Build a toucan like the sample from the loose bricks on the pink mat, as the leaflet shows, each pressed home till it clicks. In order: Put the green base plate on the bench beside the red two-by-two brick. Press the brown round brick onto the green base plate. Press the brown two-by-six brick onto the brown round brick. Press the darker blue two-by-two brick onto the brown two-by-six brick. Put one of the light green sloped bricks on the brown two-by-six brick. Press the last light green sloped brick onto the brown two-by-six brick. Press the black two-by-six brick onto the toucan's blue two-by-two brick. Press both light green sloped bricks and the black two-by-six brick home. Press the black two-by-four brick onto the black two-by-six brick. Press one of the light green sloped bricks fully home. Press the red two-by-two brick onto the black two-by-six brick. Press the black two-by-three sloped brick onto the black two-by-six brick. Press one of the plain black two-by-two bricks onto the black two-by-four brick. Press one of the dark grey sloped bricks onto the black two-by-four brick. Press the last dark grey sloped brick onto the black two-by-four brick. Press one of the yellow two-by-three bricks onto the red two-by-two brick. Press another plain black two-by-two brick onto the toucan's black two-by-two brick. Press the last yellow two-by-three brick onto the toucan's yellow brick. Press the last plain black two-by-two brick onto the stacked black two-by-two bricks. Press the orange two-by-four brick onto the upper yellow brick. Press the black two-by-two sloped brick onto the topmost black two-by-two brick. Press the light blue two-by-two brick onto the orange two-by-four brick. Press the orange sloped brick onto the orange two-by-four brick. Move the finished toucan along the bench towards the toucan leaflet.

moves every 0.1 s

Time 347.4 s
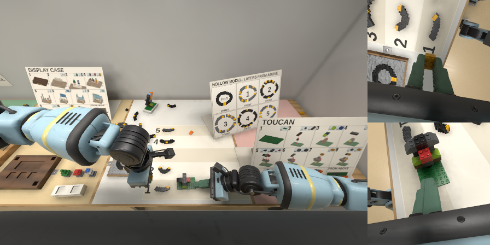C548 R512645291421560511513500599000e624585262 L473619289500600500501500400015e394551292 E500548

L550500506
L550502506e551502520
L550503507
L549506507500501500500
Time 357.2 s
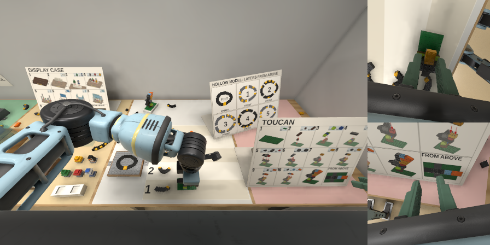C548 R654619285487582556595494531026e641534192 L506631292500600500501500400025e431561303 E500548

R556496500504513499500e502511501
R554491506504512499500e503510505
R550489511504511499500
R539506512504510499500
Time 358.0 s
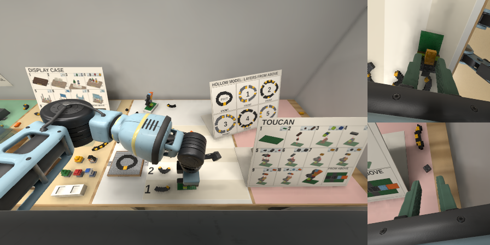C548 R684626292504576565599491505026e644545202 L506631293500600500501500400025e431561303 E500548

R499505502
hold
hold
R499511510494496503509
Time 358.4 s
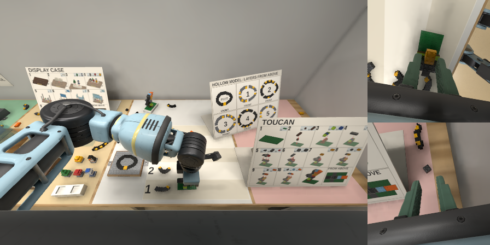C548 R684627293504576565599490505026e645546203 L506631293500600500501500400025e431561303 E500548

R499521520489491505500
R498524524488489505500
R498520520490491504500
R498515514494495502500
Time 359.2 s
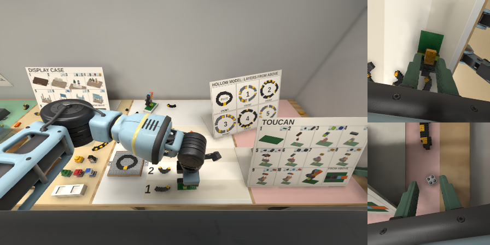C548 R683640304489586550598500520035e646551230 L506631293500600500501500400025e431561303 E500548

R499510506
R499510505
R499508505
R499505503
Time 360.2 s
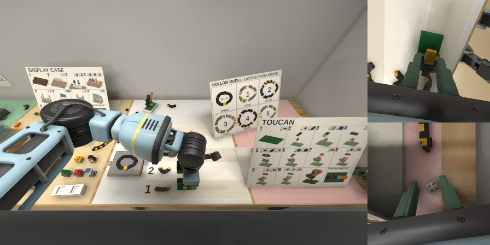C548 R682646307490586550598500520035e645553235 L506631293500600500501500400025e431561303 E500548

R500503500
R500503500
hold
hold
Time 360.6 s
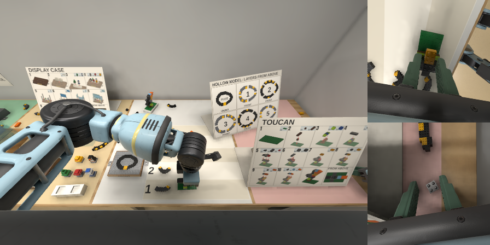C548 R683646307489586551598500520035e645553236 L506631293500600500501500400025e431561303 E500548

R500501501
R499500502500499500465
R499499502
R500499501
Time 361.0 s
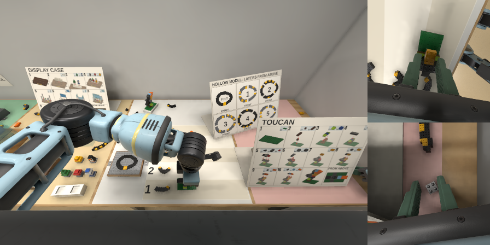C548 R682646308489586550598500521021e645553235 L506631293500600500501500400025e431561303 E500548

hold
hold
hold
R500499500
R500493498
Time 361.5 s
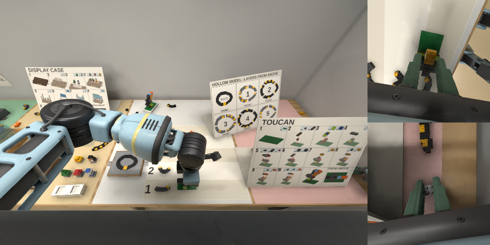C548 R682645308489586550598500521015e645553235 L506631293500600500501500400025e431561303 E500548

R501485494
R503475483
R504469475
R503471475
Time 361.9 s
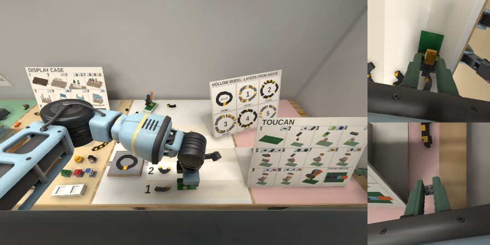C548 R684634300490586551598500521015e647549224 L506631293500600500501500400025e431561303 E500548

R502479482
R501489491
hold
hold
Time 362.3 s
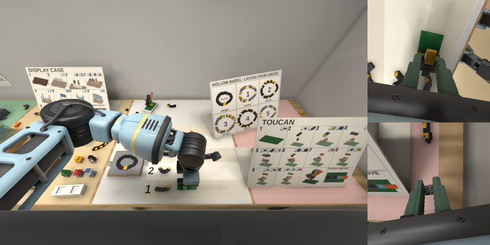C548 R684630296489586550598500521015e647548216 L506631293500600500501500400025e431561303 E500548

hold
R487503491500496500500
R473506482501490500500
R461506477502485501500
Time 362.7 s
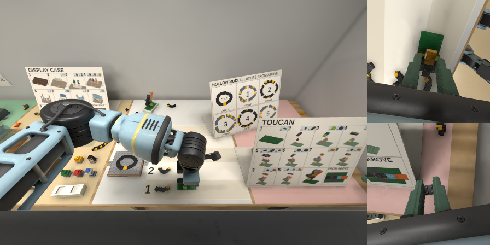C548 R676632291484585550595500530015e646547211 L506631293500600500501500400025e431561303 E500548

R452505477502482502500e495500470
R446502482503480502500e495500474
R444498488503479502500e496497482 L500498500500500499500
R443497491502478502500e497497488 L497486500500500495500
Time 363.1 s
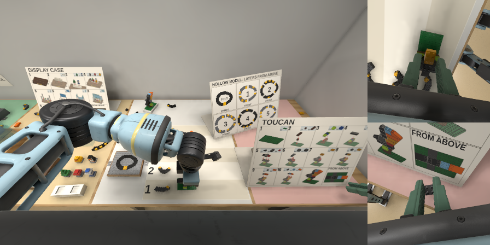C548 R653632284468583546582500557015e644546201 L506630292501600500501500400025e431561303 E500548

R443497493502479503500e498500492 L493475499500499490500
R444497494502481503500e499500495 L483474498501499481500e445488491
R447498495502481503500e500500499 L474479496501499474500e422496479
R448497496502482502500e501500503 L468485495501498471500e412507464
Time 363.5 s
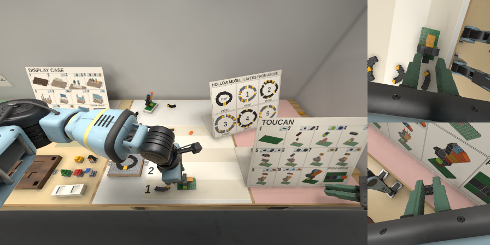C548 R629631282453580537562500578015e643546198 L498620292531595502503501400025e409558298 E500548

R449498496501483502500e501500506 L466493494501498470500e413515449
R450498496501483503500 L466501493501499470475
R449498495501482503500 L466508493501500469500
R452498495501484503500 L473513495501499472500
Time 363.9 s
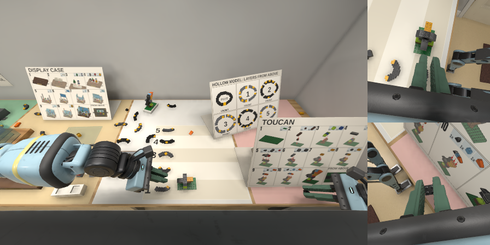C548 R607630280442578525540500592015e645545202 L483621289569572504505500400000e374563273 E500548

R462498496501487502500 L486518498501498480500
R471499498501489502500 L498521500500499486500e494507488
R474500498500490502500 L502521500500500488500
R469499497500489502500 L503520501500500490500
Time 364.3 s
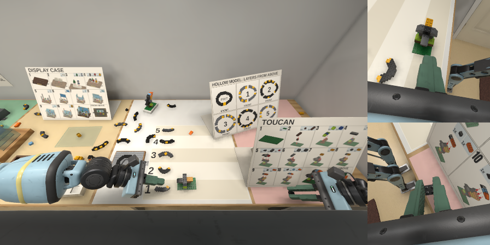C548 R594630279437576515524500597015e645546208 L481630289583555505507500400000e368567263 E500548

R456498495500484503500 L508520501
R447498494500480503500 L512516501501500499500
R445499494500478503500 L508509501
R446499494500478503500
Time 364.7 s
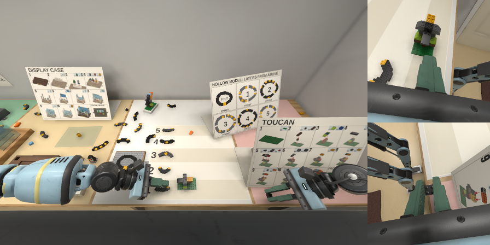C548 R571629276432573496494501600015e646548222 L485635289585553506507500400000e372572266 E500548

R445500494500479502500
R446503496500480501500e488510562
R447506500500481501500
R453507505501487499500
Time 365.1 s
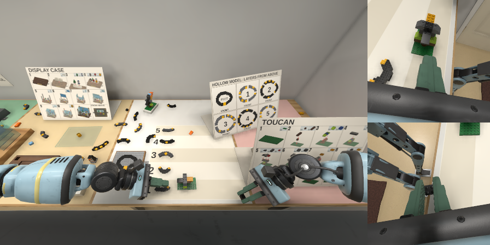C548 R548631276435572476465500594015e641553249 L485635289584553506507500400000e372572266 E500548

R463509510501501495500
R471509514502513492500
R475509516502517491500
R477510517501518491500e483505526
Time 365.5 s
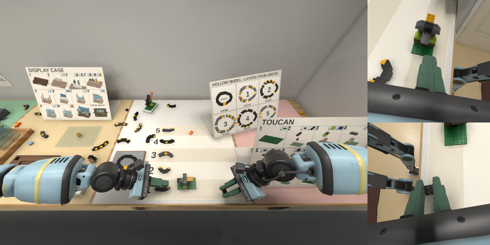C548 R536635282441580488482501598015e633555265 L485635289584553506507500400000e372572266 E500548

R478511519501518491500e483515521
R479511519502518492500e483524516
R483514516502513495500e484523512
R488518511501506498500
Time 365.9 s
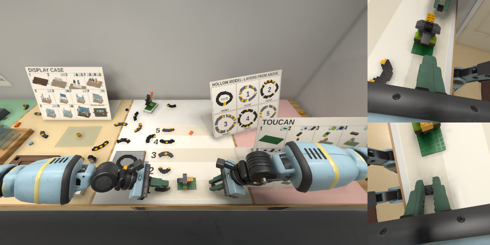C548 R528641289448585501503500600015e626563273 L485635289584553506507500400000e372572266 E500548

R493516507
R498512502
R501506500
hold
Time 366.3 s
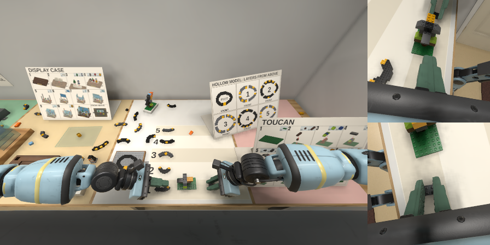C548 R527646290448585502503500600015e623567275 L485635289584553506507500400000e372572266 E500548

hold
hold
R500501500
R500502500500500500515
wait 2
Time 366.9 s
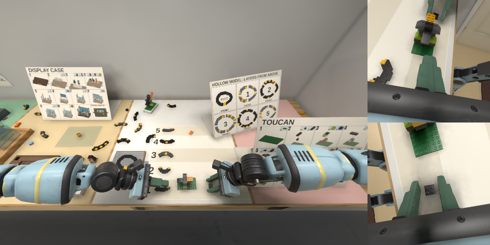C548 R527646290448586502503500600030e623567275 L485635289584553506507500400000e372572266 E500548

hold
R500498500
R501490500
R502482500500500498500
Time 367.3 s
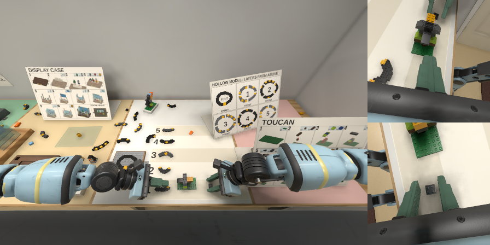C548 R527643290448586502503500600030e624566274 L485635289584553506507500400000e372572266 E500548

R502481500500500491500
R501484500499500483500
R500486500499500477500e470484534
R501487500499500473500
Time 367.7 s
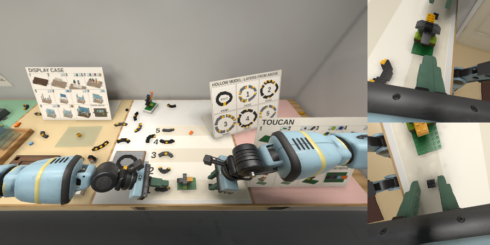C548 R527636290473596501504500600030e617561282 L485635289584553506507500400000e372571266 E500548

R501488499499500473500
R501489499499500477500
R501493500500500486500
R501497500500500494500
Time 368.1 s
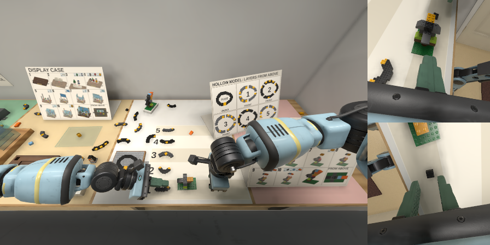C548 R528632290500600500504500600030e602556294 L485635289585553506507500400000e372571266 E500548

hold
hold
R502512501500501500500
R504523502500503500500
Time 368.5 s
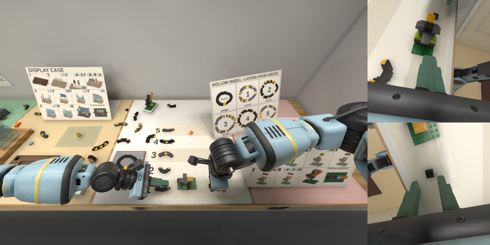C548 R529636290501600500505500600030e601556295 L485635289584553506507500400000e372571266 E500548

R504526501
R502522501500501501500e499510498
R501517501
R500511500
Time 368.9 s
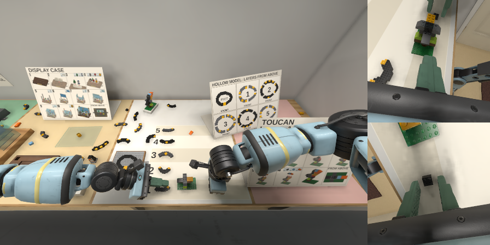C548 R530644291500600500507500600030e601561294 L485635289584553506507500400000e372571266 E500548

R500508500
R500506500
hold
R500501500
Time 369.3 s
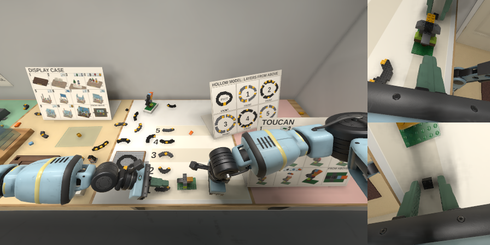C548 R530646291500600500507500600030e601563293 L485635289584553506507500400000e372572266 E500548

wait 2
R500502500
R500503500
hold
R500501500
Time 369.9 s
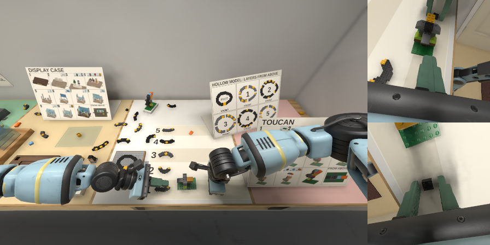C548 R530647291500600500507500600030e601564293 L485635289584553506507500400000e372572266 E500548

hold
hold
R500498500
R500496501
hold
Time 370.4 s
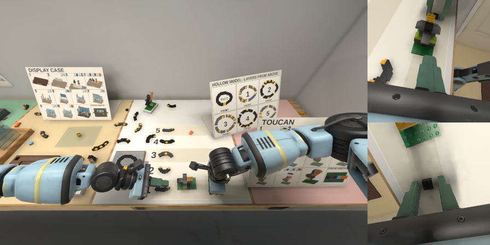C548 R529647291500600500507500600030e601563293 L485635289584553506507500400000e372572266 E500548

R500499500500500500470
hold
hold
hold
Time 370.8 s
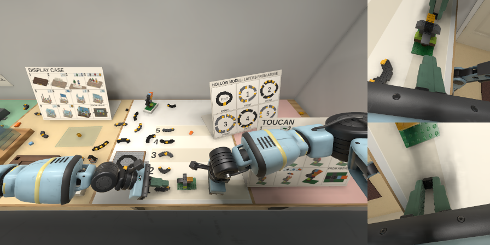C548 R529646291500600500507500600014e601563293 L485635289584553506507500400000e372572266 E500548

R500498500 L499498500
R500487500 L493488499
R500475500500502500500 L487478499499500500500
R499470500500509499500 L489475499496498500500
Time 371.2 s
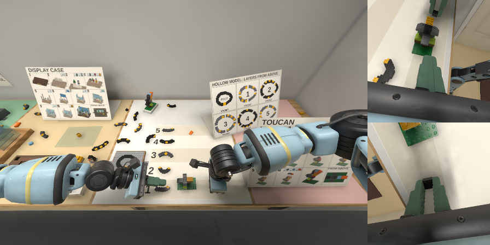C548 R529641291499600500508500600014e602560293 L482630289584553505507500400000e369568263 E500548

R499471500500517499500 L495478500491495500500
R499472500499524500500e503487501 L500483501483491500500
R497474500499528500500e501488501 L501487501475487500500e500491504
R491478501500530500500e494493504 L501489501471485500500e501491506
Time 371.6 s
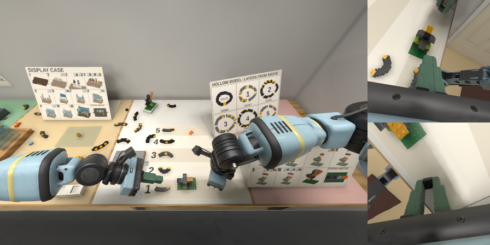C548 R529628291500600500540500592014e603555294 L481622289584555503519476405000e367564262 E500548

R483481502500531500500 L502489502471484501500
R478488502499531499500 L503491503471484501500
R475492502500531499500 L504490505471484501500
R474496501500531500500 L504492506471484502500
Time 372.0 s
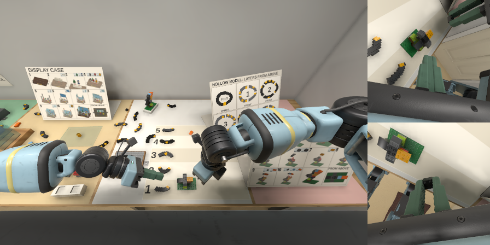C548 R520622291500600500577500564014e595555297 L482618290583556499540439431000e368561265 E500548

R474498501500531500500 L505494508471484503500e507492513
R474501502500530500500 L506497509471484503500e508492514
R474502502500530500500 L506499509472483503500
R477503502500528500500 L506502509472483503500
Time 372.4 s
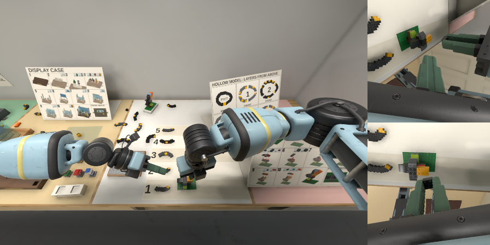C548 R509622293500600500597500523014e584559301 L484616294581558494555420474000e372558271 E500548

R481503501500523500500 L505504508472483504500
R489501501500513500500e489501502 L505505508472483504500
R496500500e496498501 L505507507472483505500
Re500499501 L504510505472483505500
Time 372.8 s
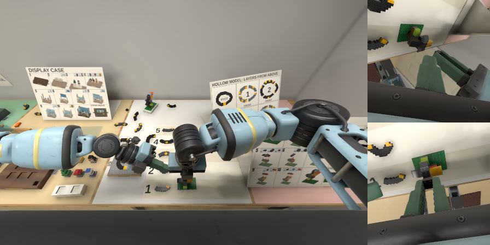C548 R503623293500600500600500501014e579560302 L487619297580560489560424524000e376557276 E500548

L502511503472483505500e509497511
R500500500500500500500 L501511502473483505500
L501511501473483506500
L500512500473483507500
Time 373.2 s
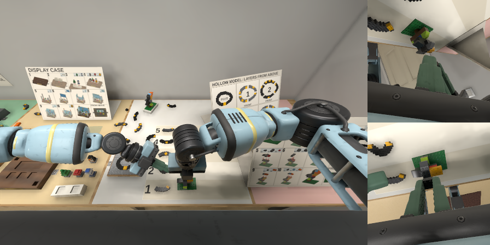C548 R503623293500600500600500501014e579560302 L487623298578560485555444561000e380556280 E500548

L500512500473483507500
L500512499473482507500
L500513499474483507500e509497508
L501515499479486506500e510500508
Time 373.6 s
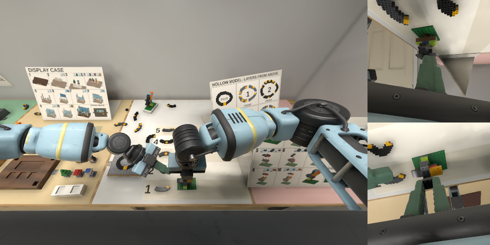C548 R503623293500600500600500501014e579560302 L487629298576561480536485592000e383556284 E500548

L503519499485490505500e509509505
L507521497492495503500e508517503
L511518497
L508511497
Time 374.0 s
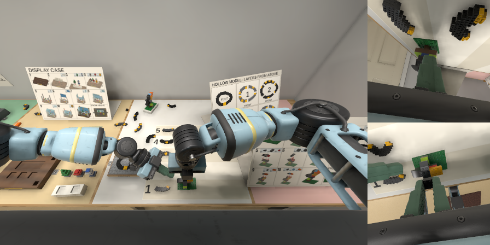C548 R503623293500600500600500501014e579560302 L490637297576561477528501596000e388562286 E500548

L503503499
hold
hold
R502506500 L506507499500499500500
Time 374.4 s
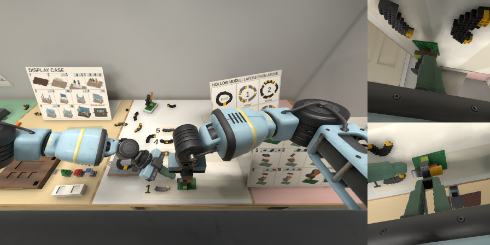C548 R503623293500600500600500501014e579560302 L491638297576562478528500596000e388562286 E500548

R503511500500499500500 L511513497
R503513500 L512515496500499500500
R501512501 L508512498
R500512500 L505511498
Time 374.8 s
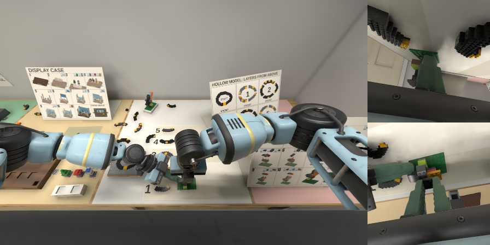C548 R504629293500600500600500502014e580563301 L495644295576561479527500596000e392566288 E500548

R499510500 L502510499
R500506500
L500507499
hold
hold
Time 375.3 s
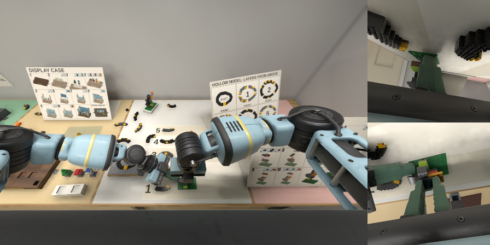C548 R504631293500600500600500502014e580564301 L496645296577561479527500596000e393568288 E500548

R500500501
R500499501
R501498501
hold
R501499501
R501500501
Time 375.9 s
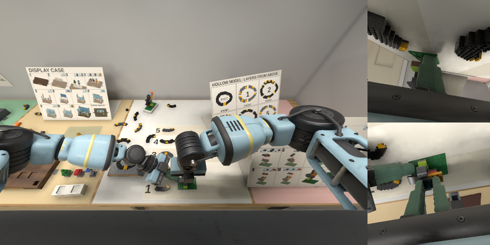C548 R505630293500600500600500502014e580564301 L496645296577561479527500596000e392568288 E500548

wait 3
R500501499
R500502499
R500502499
R501502500
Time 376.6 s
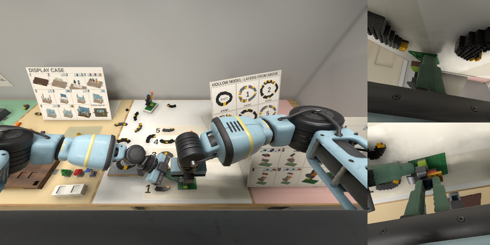C548 R505631293500600500600500502014e580564301 L496645296577561479527500596000e392568288 E500548

R501502501
R502501502
R501501503500500500500
hold
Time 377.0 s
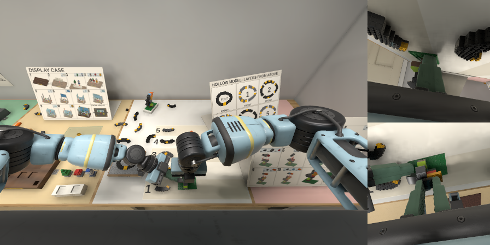C548 R505631293500600500600500503014e580564301 L496645296577561479527500596000e393568288 E500548

R499501502
hold
R499501501
R499501500
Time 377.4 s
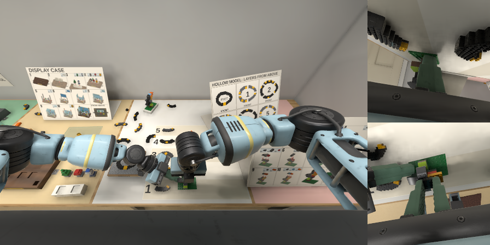C548 R505631293500600500600500502014e580564301 L496645296577561479527500596000e392568288 E500548

R500501499
R501501499
R502501500
R502501501
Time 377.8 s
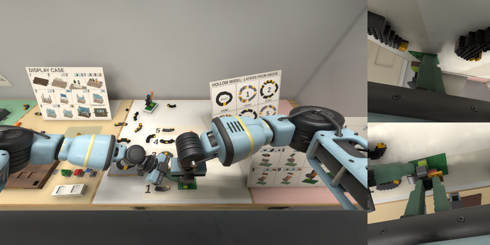C548 R505631293500600500600500503014e580564301 L496645296577561479527500596000e393568288 E500548

R501501502
hold
R500501502
R499500502
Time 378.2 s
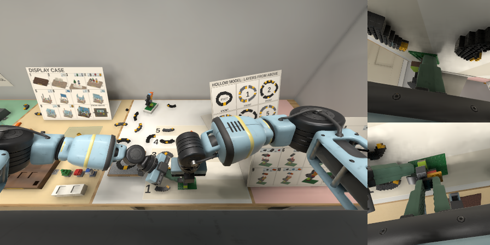C548 R505631293500600500600500503014e580564301 L496645296577561479527500596000e393568288 E500548

R499501501
hold
R500501500
R501501499
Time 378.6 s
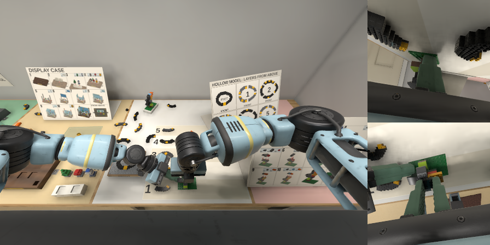C548 R505631293500600500600500502014e580564301 L496645296577561479527500596000e393568288 E500548

R501501500
hold
hold
R500499501
R500498501
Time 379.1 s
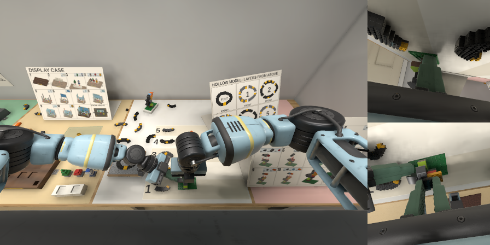C548 R505631293500600500600500502014e580564301 L496645296577561479527500596000e393568288 E500548

R500498502
R500499503
R500500502
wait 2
R501501500
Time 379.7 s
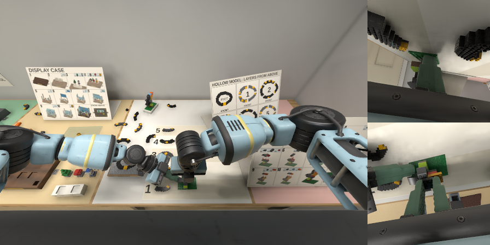C548 R505630294500600500600500502014e580564301 L496645296577561479527500596000e393568288 E500548

R501502501
R502502501
R501502501
hold
